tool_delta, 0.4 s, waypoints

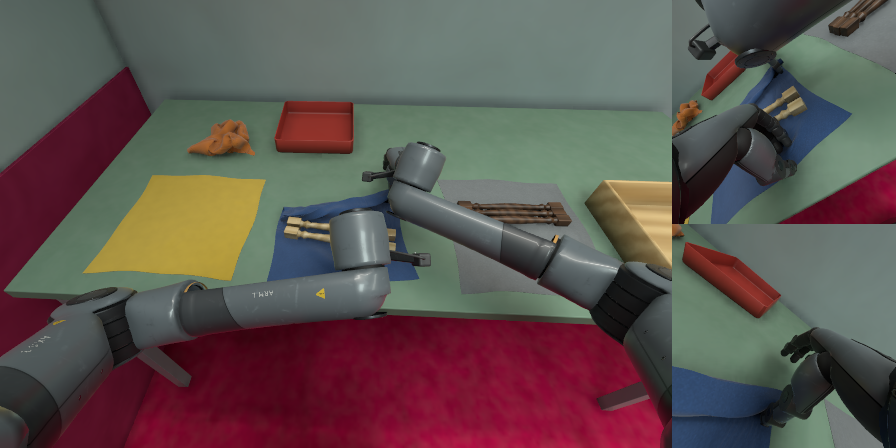R 136 506 583, 1 97 23, 5 -23 97, 85, tips 17 -5 123, 28 96 125, 6 97 125, -17 97 121. L 51 518 332, 0 99 -11, -4 -11 -99, 21, tips 17 -29 123, 25 -66 125, 6 -65 125, -14 -66 121. Base. Head 0 49. Camera 537, 0 75 66, 100 0 0

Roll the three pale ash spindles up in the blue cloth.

R500500500500500500498t500502501i500500500m500500500r500500500 L497509503499500500499t500501500i500502499m500500500r500500500 B500500500 E500500
